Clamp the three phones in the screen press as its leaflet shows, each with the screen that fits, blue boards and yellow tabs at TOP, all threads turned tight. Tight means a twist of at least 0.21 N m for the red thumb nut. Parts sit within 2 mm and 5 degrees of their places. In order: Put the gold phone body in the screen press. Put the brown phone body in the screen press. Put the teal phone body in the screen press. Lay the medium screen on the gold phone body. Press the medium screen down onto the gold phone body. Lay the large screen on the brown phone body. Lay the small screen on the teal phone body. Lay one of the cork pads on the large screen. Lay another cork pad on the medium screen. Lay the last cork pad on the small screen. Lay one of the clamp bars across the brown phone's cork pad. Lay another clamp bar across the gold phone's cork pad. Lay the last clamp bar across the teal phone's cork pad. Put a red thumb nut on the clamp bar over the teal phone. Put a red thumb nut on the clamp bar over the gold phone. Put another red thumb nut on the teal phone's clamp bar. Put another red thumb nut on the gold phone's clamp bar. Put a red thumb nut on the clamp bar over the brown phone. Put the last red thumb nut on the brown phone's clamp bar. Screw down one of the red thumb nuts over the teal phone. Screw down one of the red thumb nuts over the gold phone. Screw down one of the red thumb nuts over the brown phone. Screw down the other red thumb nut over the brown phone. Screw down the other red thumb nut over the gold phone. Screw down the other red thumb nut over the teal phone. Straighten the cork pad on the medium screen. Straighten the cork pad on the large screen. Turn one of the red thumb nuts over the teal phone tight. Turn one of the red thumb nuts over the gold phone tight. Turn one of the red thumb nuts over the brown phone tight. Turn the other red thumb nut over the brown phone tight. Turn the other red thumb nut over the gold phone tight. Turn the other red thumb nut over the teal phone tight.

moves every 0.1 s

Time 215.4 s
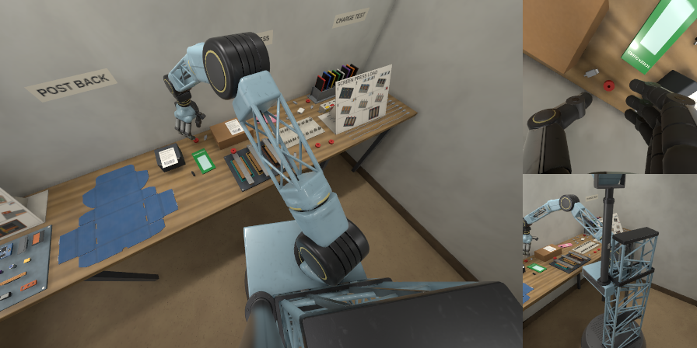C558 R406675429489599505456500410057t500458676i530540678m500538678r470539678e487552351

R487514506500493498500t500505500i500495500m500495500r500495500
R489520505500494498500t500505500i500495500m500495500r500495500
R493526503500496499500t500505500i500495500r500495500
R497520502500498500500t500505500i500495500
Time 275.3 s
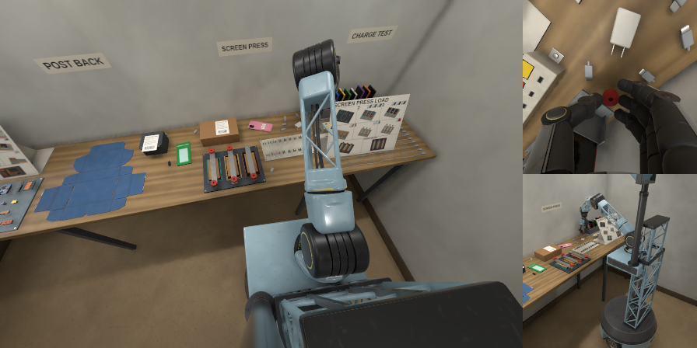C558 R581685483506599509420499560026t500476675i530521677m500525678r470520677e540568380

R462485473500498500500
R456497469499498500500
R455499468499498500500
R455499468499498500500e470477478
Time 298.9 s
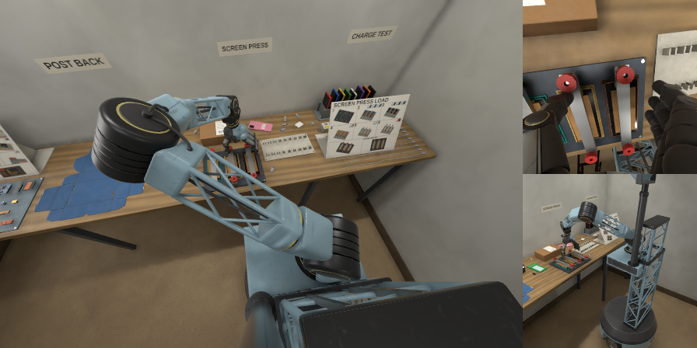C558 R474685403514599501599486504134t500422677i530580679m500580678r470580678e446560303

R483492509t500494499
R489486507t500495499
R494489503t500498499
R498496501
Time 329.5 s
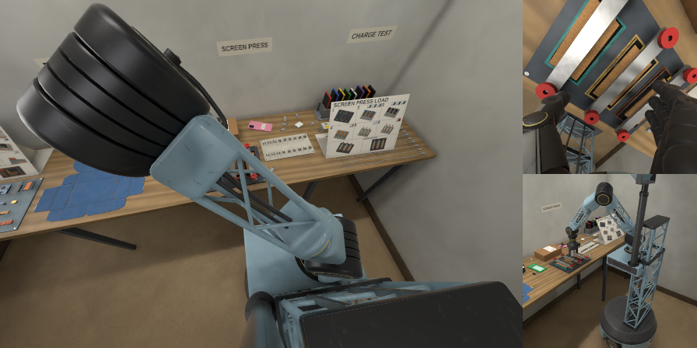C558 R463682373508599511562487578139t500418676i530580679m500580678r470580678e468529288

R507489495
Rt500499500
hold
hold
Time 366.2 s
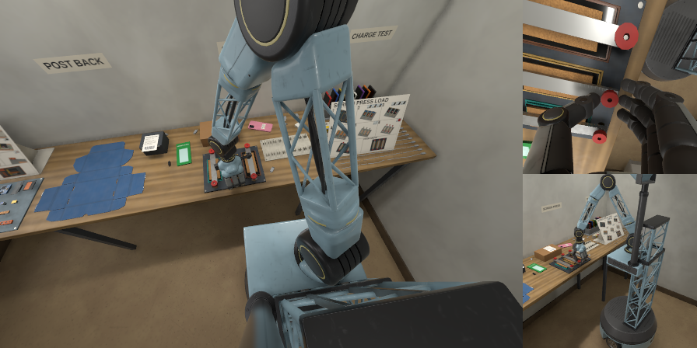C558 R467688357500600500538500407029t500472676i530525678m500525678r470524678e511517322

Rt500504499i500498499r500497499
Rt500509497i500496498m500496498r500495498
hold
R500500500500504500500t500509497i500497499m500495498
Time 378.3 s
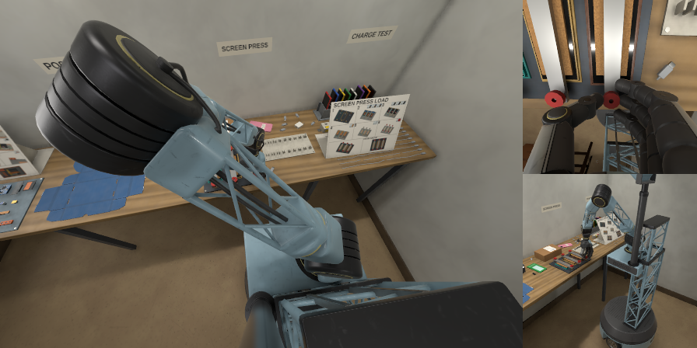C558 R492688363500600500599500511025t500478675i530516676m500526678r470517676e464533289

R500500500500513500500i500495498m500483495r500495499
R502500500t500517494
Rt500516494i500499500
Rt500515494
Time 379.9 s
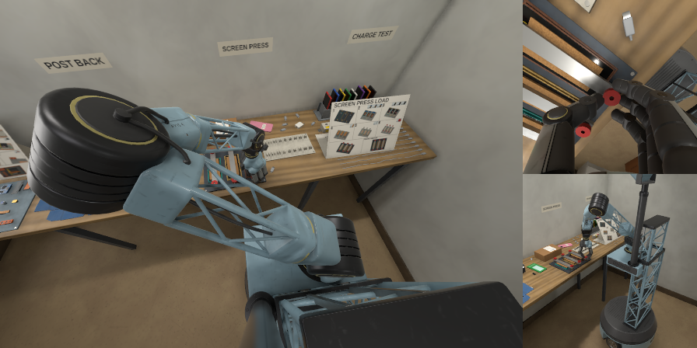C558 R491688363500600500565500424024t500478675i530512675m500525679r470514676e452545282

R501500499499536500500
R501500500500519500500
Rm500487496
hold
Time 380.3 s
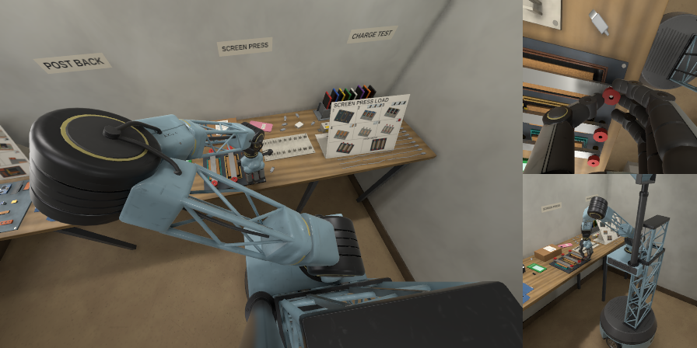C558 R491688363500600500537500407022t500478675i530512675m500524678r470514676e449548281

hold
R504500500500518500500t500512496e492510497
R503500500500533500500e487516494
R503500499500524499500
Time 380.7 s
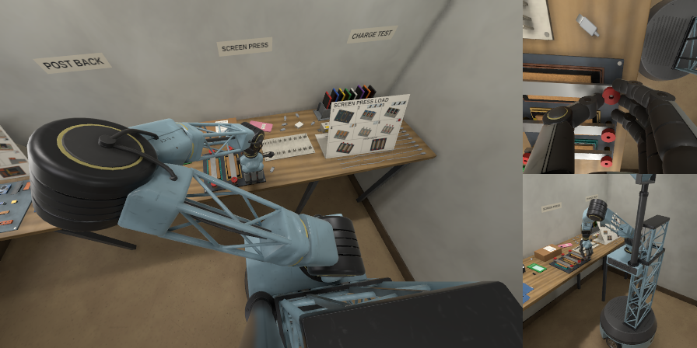C558 R491688363500600500514500401022t500478675i530512675m500524678r470514676e446551279

R505500498500509500500
R505500498499503500500i500502501
hold
hold
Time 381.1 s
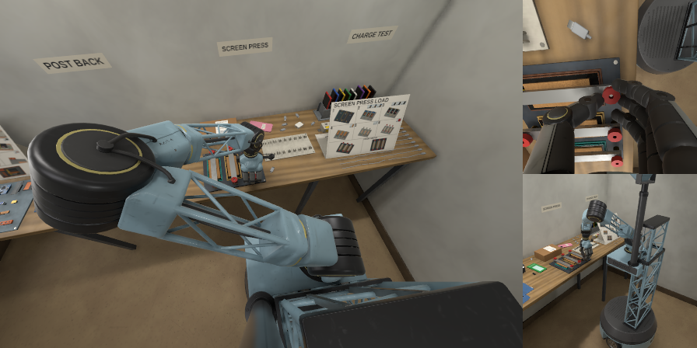C558 R491688363500600500507500400023t500478675i530512675m500524678r470514676e445552279

Rt500510497i500501500m500490497
Rt500503499m500497499
Rt500499500m500501500
Rr500501500
Ri500501500m500501500r500502500
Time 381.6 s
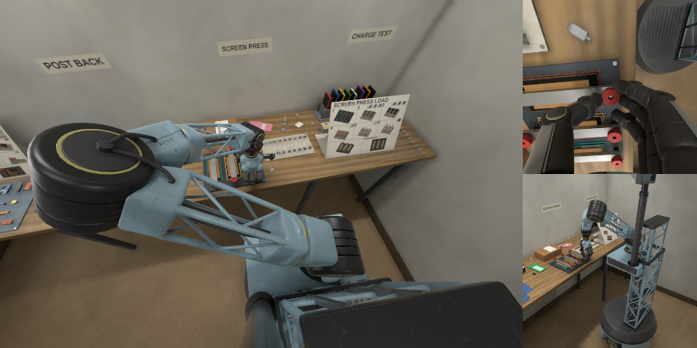C558 R491688363500600500506500400027t500475676i530513675m500525679r470514676e445552280

R501501498t500501499i500502500m500501500
Rt500499499i500503500m500503500r500504500
Rt500495499i500510501m500506499r500510501
Rt500494500i500512502m500504500r500510502
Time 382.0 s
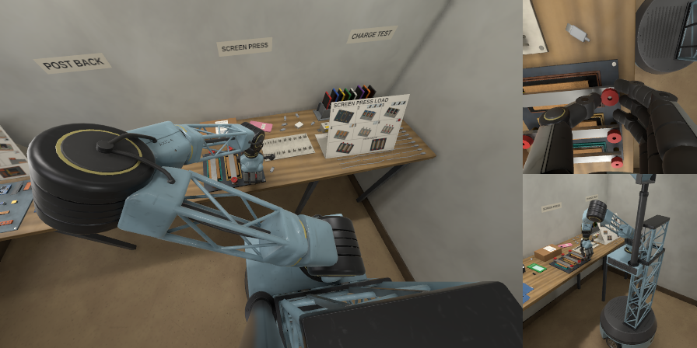C558 R491688363500600500506500400032t500473675i530517675m500528678r470519676e445552279

Rt500494500i500511502m500501500r500509502
R500499500500496500500t500495501m500499500
R500494500500480500500t500495501i500505501m500499500r500504501
R501489500500464500500t500499501e516479500
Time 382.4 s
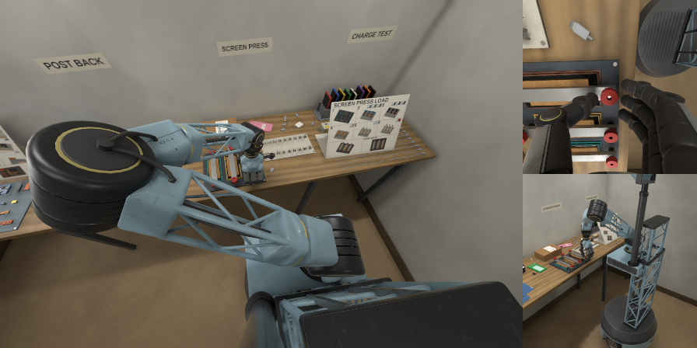C558 R492687362500600500519500402039t500467676i530527677m500529678r470527678e447550279

R501486501500456500500t500501500r500502500e520475500
R500486500500453500500t500502500e523473500
R500488501500452500500e524472502
R501493502500454500500e524476507
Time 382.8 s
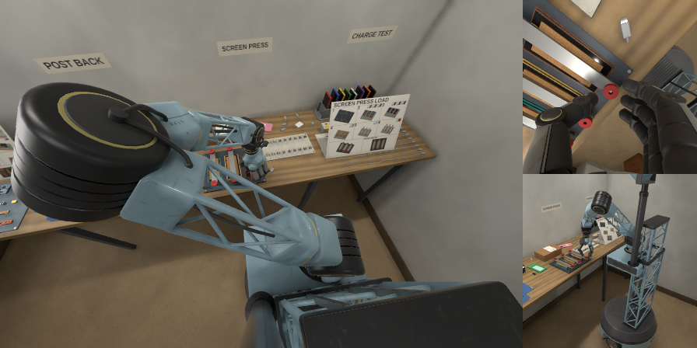C558 R491681363500600500578499437038t500467676i530529678m500529678r470529678e457538280

R500498504500455500500e522479511
R499500506501454500500e521482514
R499500508501453500500e522483516
R498500510500452500500e522485518
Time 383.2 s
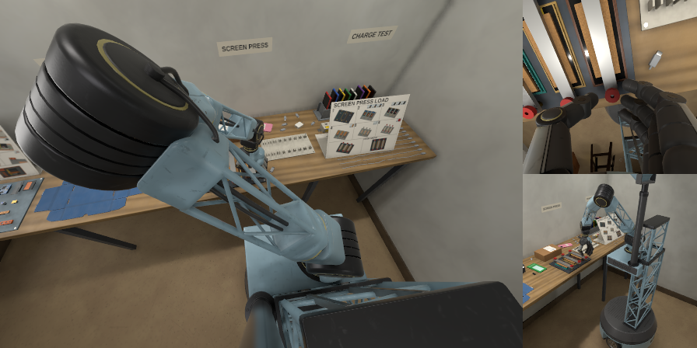C558 R491681365500600500600500493038t500468676i530529678m500529678r470529678e466530286

R497499513500452500500e521487520
R497499515500452500500e520489521
R497500517500452500500e520491522
R496500519500451500500e520492523
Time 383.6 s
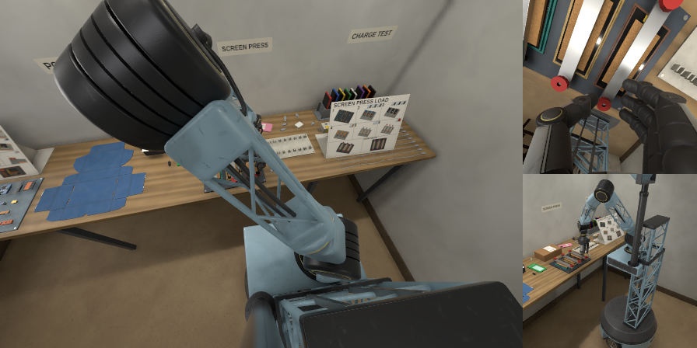C558 R489681372501600500572500569038t500468676i530529678m500529678r470529678e475525295

R496500520500451500500e519493524
R496500521500451500500e518495524
R496500523500450500500e517497523
R496500524500450500500e517498523
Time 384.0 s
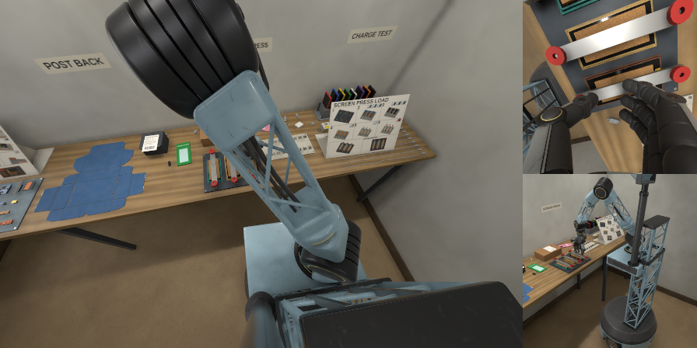C558 R488681381501600500505500600038t500468676i530529678m500529678r470529678e483523306

R495499524500451501500e517499524
R495499524500451501500e517499523
R495500524500450500500e516500523
R496500524500450500500e516501523
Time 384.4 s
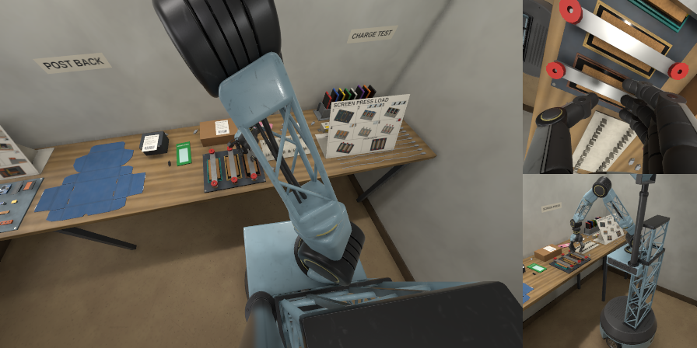C558 R485681392501600500435501576038t500468676i530529678m500529678r470529678e490524316

R496500523500451500500e516502522
R496500522500451500500e517503522
R496501522500451501500e517503521
R496501521500450501500
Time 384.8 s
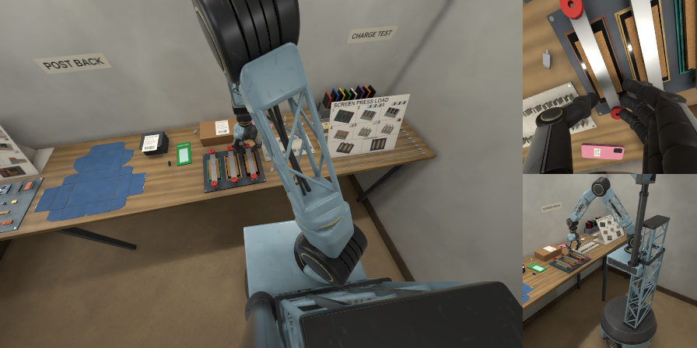C558 R483681401501600500401501511038t500468676i530529678m500529678r470529678e497525326

R496500519500450500500
R497500517500451500500
R497501516500451500500
R498501514500450500500e517503516
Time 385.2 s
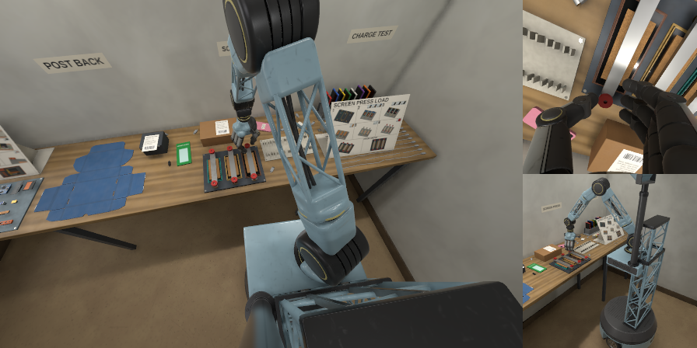C558 R482682409501600500420500440038t500468676i530529678m500529678r470529678e505527335

R498500511500450500500e517503514
R498500508500451501500e519502513
R499501506500451501500
R500501504500458500500
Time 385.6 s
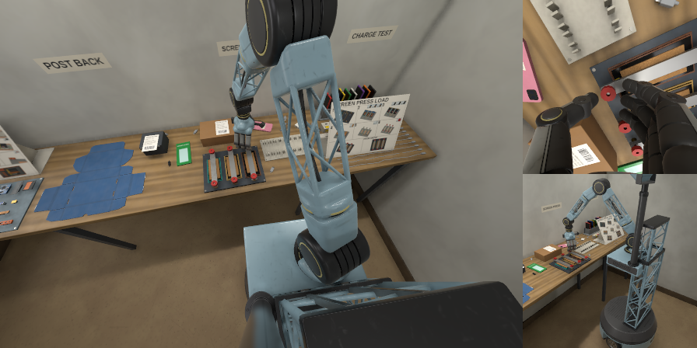C558 R481682413500600500484500401038t500468676i530529678m500529678r470529678e513528341

R500500501500477500500
hold
hold
hold
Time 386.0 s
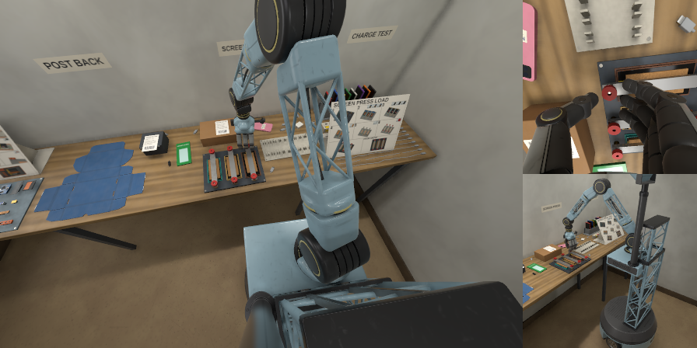C558 R481682413500600500504500400038t500468676i530529678m500529678r470529678e516528342

hold
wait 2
R500506501t500501500
R500513501t500502500i500499500m500498500r500498500
R500514500i500500501m500499500r500499500
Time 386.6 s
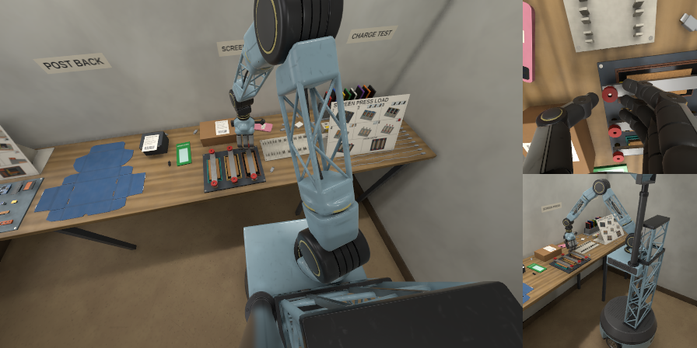C558 R480684414500600500504500400038t500468676i530529678m500529678r470529678e515529344

R500511500t500505498i500498499m500497499r500497499
R500505500t500502500i500499500m500498500r500499500
R500503500t500504500i500496500m500495500r500496500
Rt500504500i500496500
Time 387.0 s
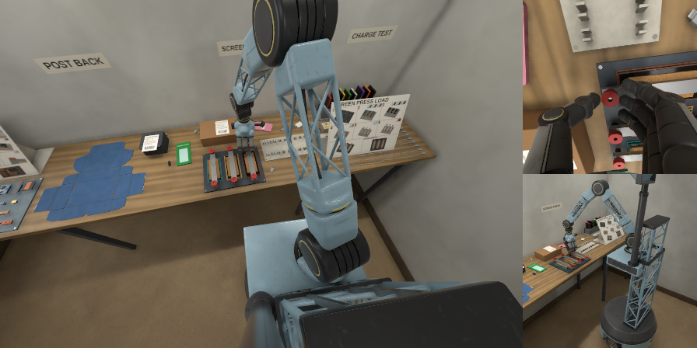C558 R481688414500600500504500400031t500472676i530528678m500526678r470527678e514531345

Rt500504500i500495500r500496500
Rt500504499i500499500m500497499r500499500
Rt500510497i500497499m500494498r500496499
Rt500514495i500495498m500492497r500495498
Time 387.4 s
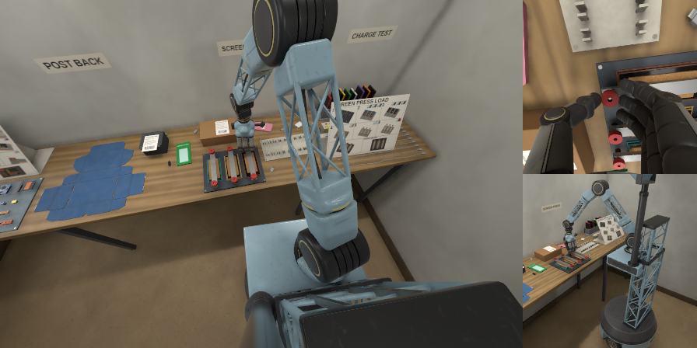C558 R480688414500600500504500400028t500474676i530524678m500525678r470523678e514531345

R501500500500504500500m500492497
R501500499500521500500m500491497
R500500499500540500500t500513495i500497499m500488497r500497499e479499490
R500499498500550500500
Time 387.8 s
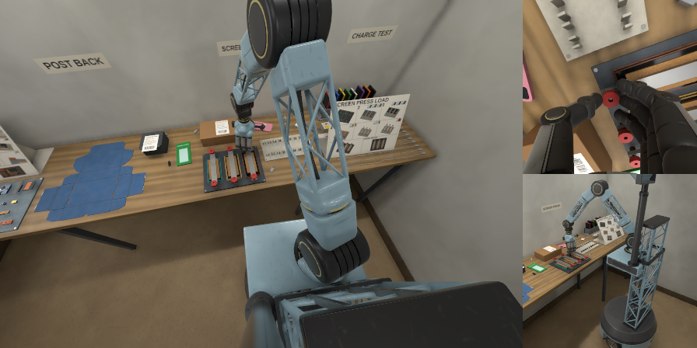C558 R481688414500600500473500404026t500476675i530519676m500525678r470519676e510531344

R499499498501551500500i500498500r500498500
R499500498501551500500m500489497
R498500498500552500500t500513496e475504488
R497500498500552500500m500490497
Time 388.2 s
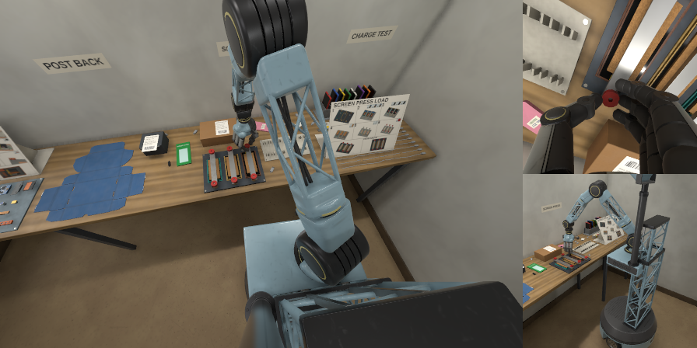C558 R481688414500600500414500450026t500475675i530517676m500524678r470517676e501532339

R497500498500551500500t500512496i500501500
R497500498500551500500t500512496m500491497r500501500e474505489
R496500499500551500500t500512496m500492498
R496500499500551500500t500511496
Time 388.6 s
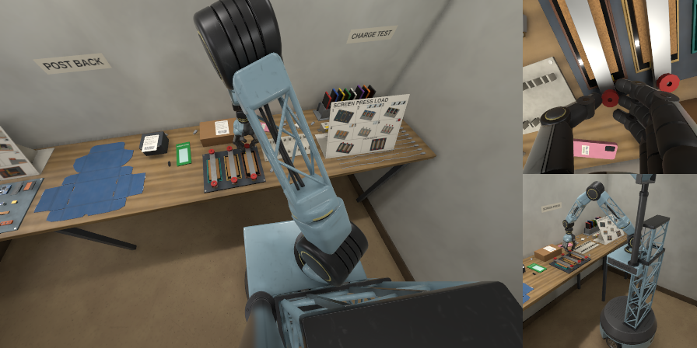C558 R481688414501600500401501514026t500475675i530518676m500524678r470517676e490534335

R496500499501551501500e475509488
R496500499501550501500t500512496e474510487
R496500500500549500500t500513496
R497500501500549500500m500492498
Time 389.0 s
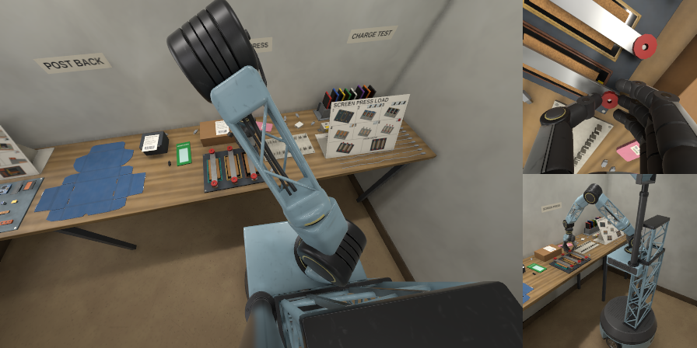C558 R481688414500600500445500584025t500475675i530518676m500523678r470518676e481538331

R497500501500549500500
R498500502501549500500e476513490
R499500502501548500500t500511497
R498500502501548501500e477515490
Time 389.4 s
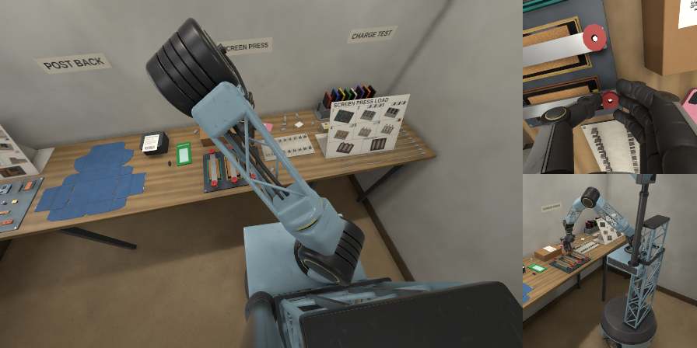C558 R481688414501600500514500599026t500475675i530518676m500524679r470518676e471543327

R499500502500548500500t500510497
R502500501500548500500
R503501499500547500500t500507498i500500501m500491498r500500501e480516491
R503500498500546500500t500506498i500501501m500491498
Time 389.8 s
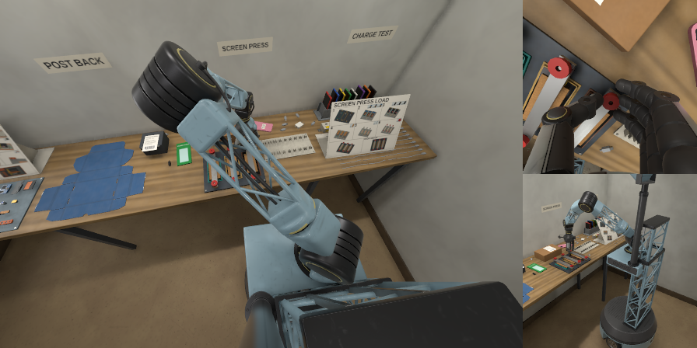C558 R481688414500600500575500566025t500477675i530518676m500525679r470518676e462549323

R501500500500546500500m500490497r500501501
R501500500500546500500t500505498m500491497e480518492
R501500498500546500500t500504499i500501500
R499500498500535500500t500504499m500491497r500501500
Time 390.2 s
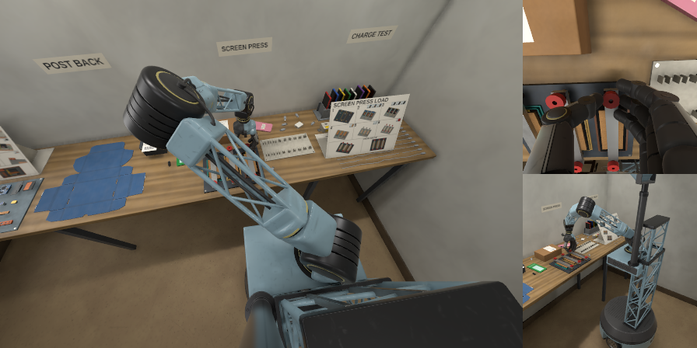C558 R481689414500600500600500503025t500477675i530519677m500526679r470519677e455557319

R499500500500517500500
R499500500t500503499i500501500m500492498r500501500
hold
R499500499
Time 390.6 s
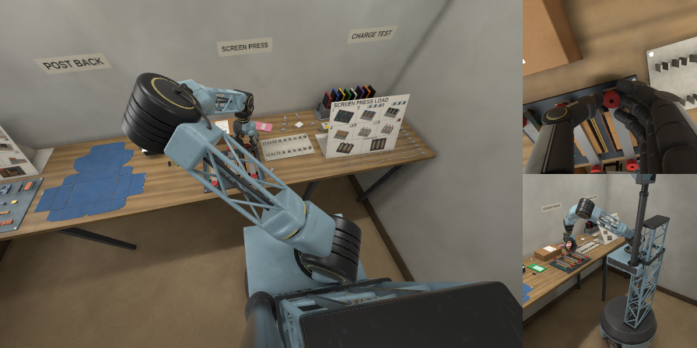C558 R481689414501600500599499488026t500477675i530520677m500526679r470520677e453558319

R499500499500509500500t500509497i500497499m500487496r500498499
R499500499500526500500t500516494i500494498m500483495r500494498e490512495
R499500499500528501500t500518493i500493498m500482494r500493498
R499500499500515501500m500481493r500494498
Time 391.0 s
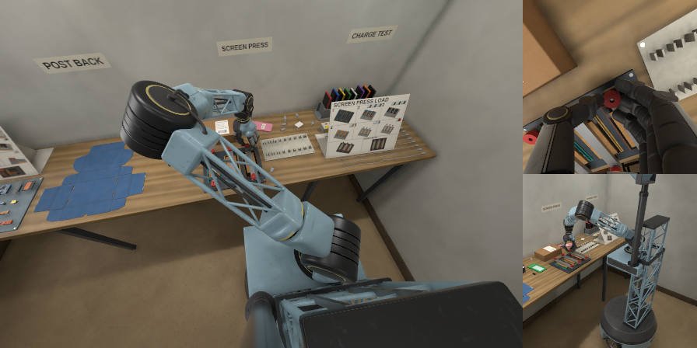C558 R481688414501600501593500462025t500479675i530515675m500527679r470515675e451561317

Ri500497499m500479493
Rt500515494r500499500
Ri500499500m500480494
R501500499499511500500
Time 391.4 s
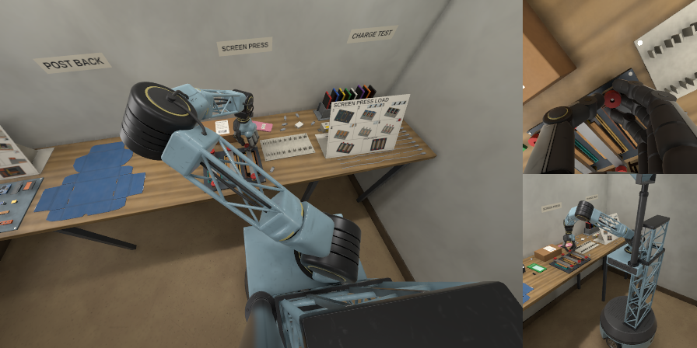C558 R481688414501600501592500460026t500479675i530513674m500528679r470512675e450561317

R500500498499528501500t500514495i500500501e491512497
R500500498500530501500t500513495m500481494
R498501495499517501500t500515494i500501500m500482494r500501500
R496501494i500501500m500482495
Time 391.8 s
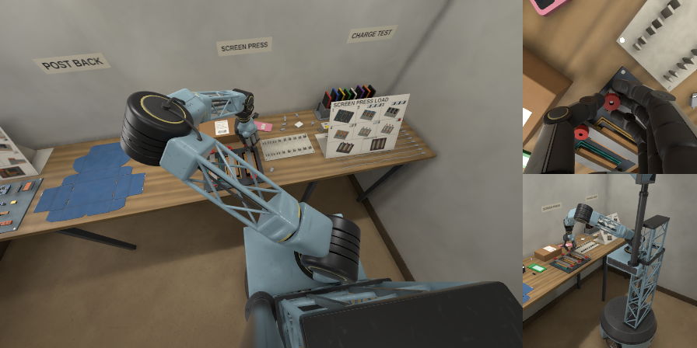C558 R482688415501600501575500434026t500479675i530513675m500529680r470513675e447566316

R495501494t500513495m500483495
R495501493r500501501
R495501493t500511496i500502501m500484495r500502501
Rt500502499i500507502m500490497r500507502
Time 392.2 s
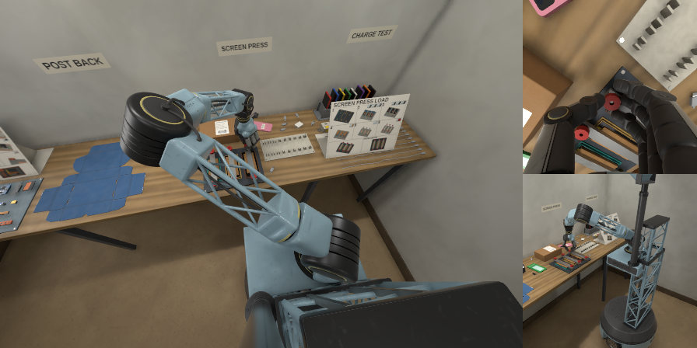C558 R482688415502600501575499434026t500480675i530514676m500529680r470514676e447566316

Rt500493500i500513502m500497497r500512502
Rt500490501i500513502m500499498r500513502
Rt500490501m500497497
hold
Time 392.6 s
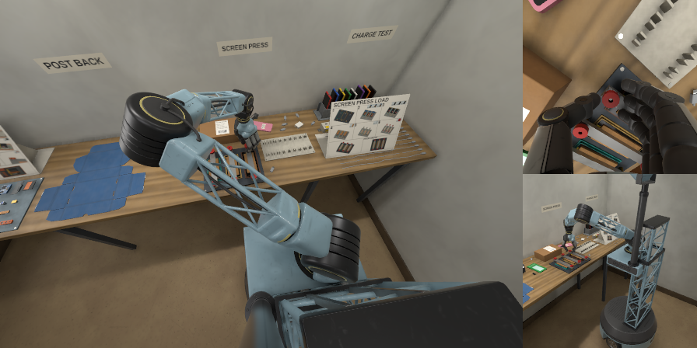C558 R481688414501600501574499433042t500470676i530527678m500535679r470527678e447566316

R497500498t500497500m500491497
Rm500490497
R497497499500491501500i500501500r500503500
R497491499500473501500m500489497
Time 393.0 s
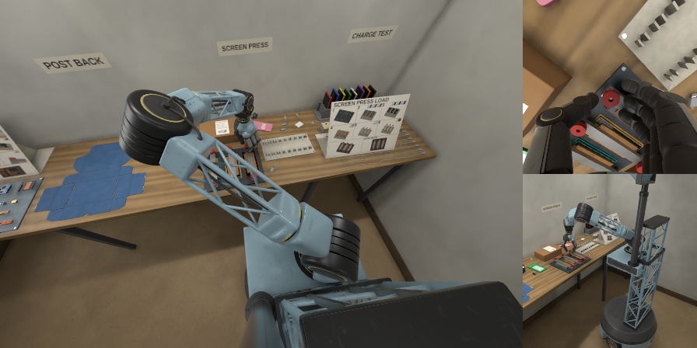C558 R481688414501600501581500442039t500468676i530529678m500531678r470529678e448564316

R499486499500461500500i500501500m500488496e514478501
R501486500499456500500m500499500r500500501e515478502
R500487500499455500500m500503501r500499500e518477502
R500489500500455500500m500505502r500499500e519477502
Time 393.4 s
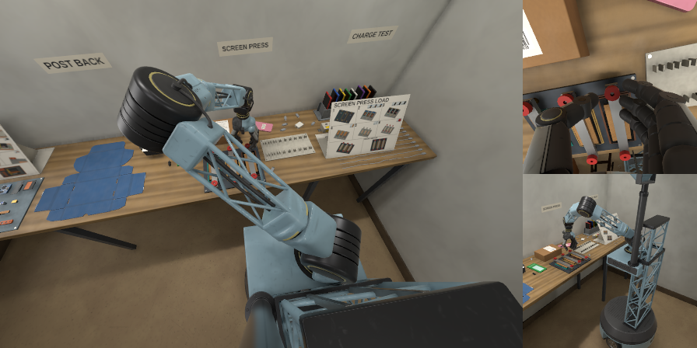C558 R481682414500600500600500505035t500468676i530529678m500527677r470530678e455554316

R500493500500455500500e519479504
R499498500500454500500e518482506
R497500499500453500500
R495500498500453500500
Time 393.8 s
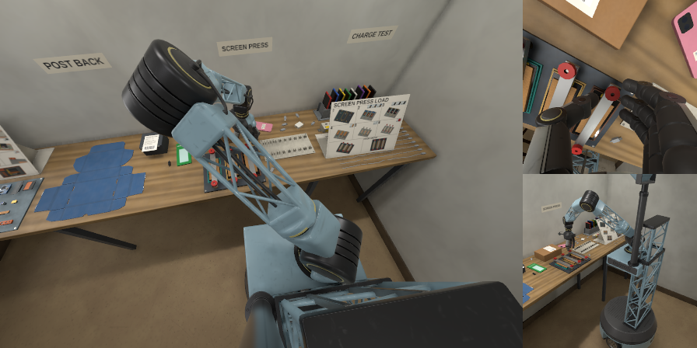C558 R480681413500600500573500569037t500468676i530529678m500529678r470530678e463546318

R494500499500453500500e518485506
R493500499500452500500e517487505
R491500498500450500500e518487506
R490500497500450500500e518487506
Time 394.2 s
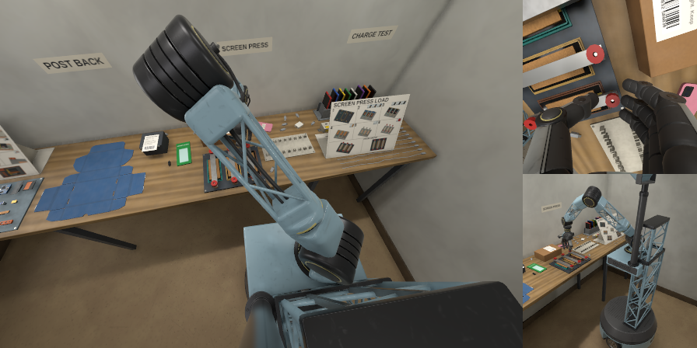C558 R476681413500600500507500600037t500468676i530529678m500529678r470530678e471540321

R489500497500451500500e517489506
R487500497500450500500
R487500497500448499500
R487500498500448500500
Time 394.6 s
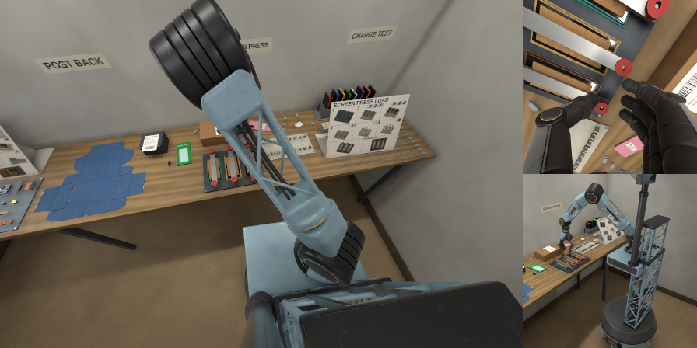C558 R470681411501600500435500576037t500468676i530529678m500529678r470530678e479535324

R487500498500449500500e516493509
R488500498500449500500e514495508
R487500496500448500500e515495508
R488501497500448500500
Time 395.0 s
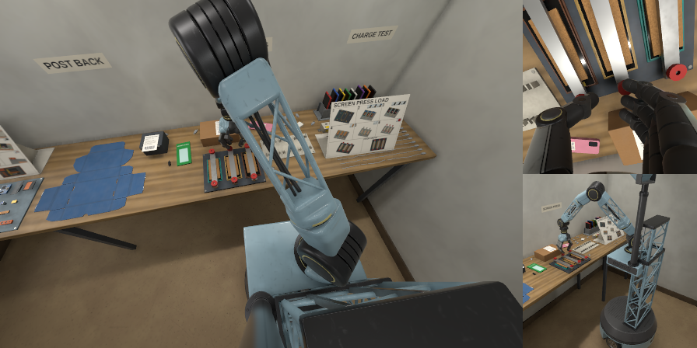C558 R464681410500600501400500507038t500468676i530529678m500529678r470530678e486533328

R488501498500448500500
R489500498499448499500
R490500497500449499500e514498510
R490500497500449500500e514499510
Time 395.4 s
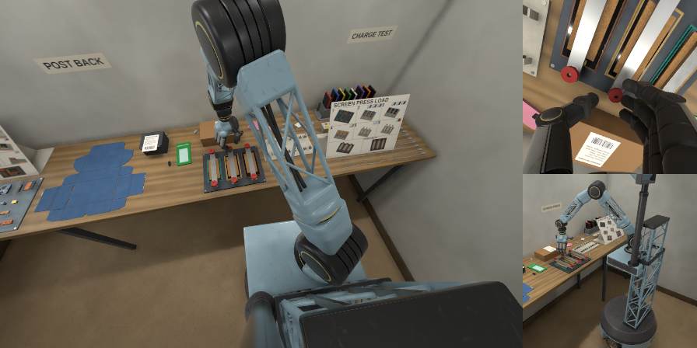C558 R459682409501600501425501434038t500468676i530529678m500529678r470530678e493531332

R492501498499448500500e515499511
R494501499499448500500e516500513
R495501499500449500500e518500513
R497501499500450500500e518500512
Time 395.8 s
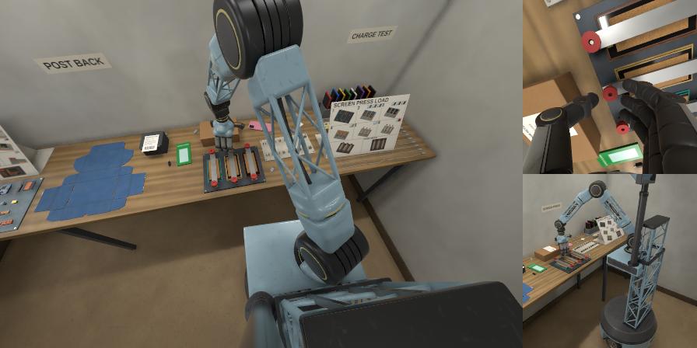C558 R457682409501600501494501400038t500468676i530529678m500529678r470530678e499531337

R499501500499460500500
R499500500499480500500
R500500500
hold
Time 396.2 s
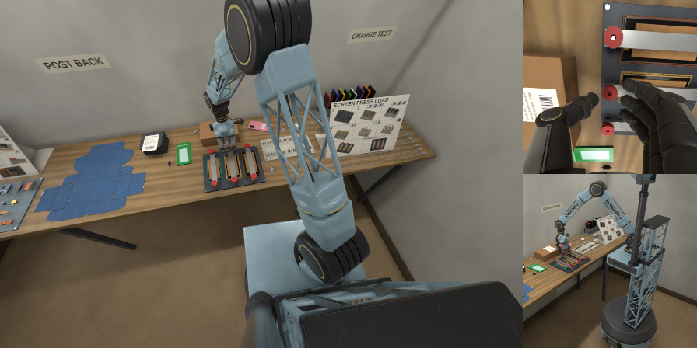C558 R456682409501600500521500402038t500468676i530529678m500529678r470530678e503532341

hold
hold
hold
hold
R500507500
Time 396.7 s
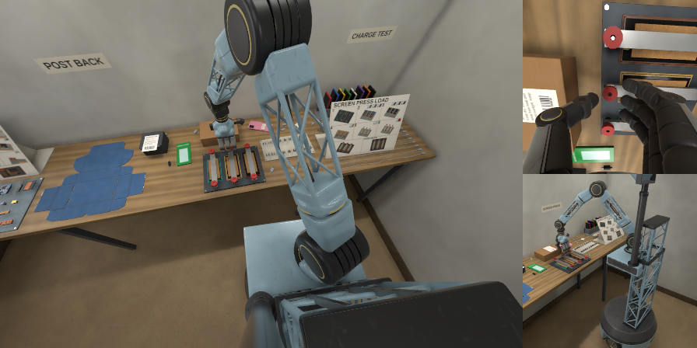C558 R456682409501600500520500402038t500468676i530529678m500529678r470530678e503532340

R500513499t500501500i500498500m500499500r500498500
R500514500t500500501i500499500m500501500r500499500
R500510500t500504500i500498500m500498500r500498500
R500506500t500501500m500499500
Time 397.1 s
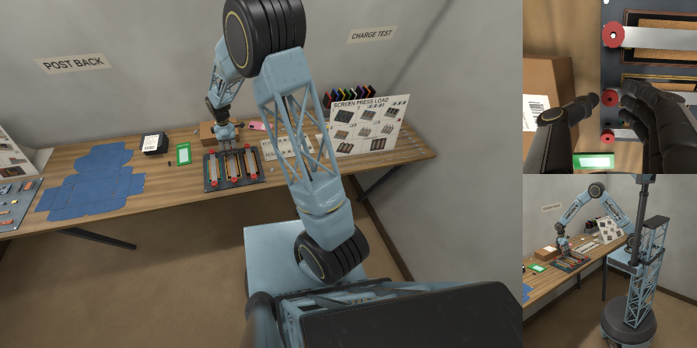C558 R456688408501600500520500402035t500470676i530528678m500529678r470528678e502534343

R500503500t500504500i500496500m500496500r500495500
Rt500505500i500495500m500496500r500495500
Rm500496500
Rt500502500i500499500m500499500r500499500
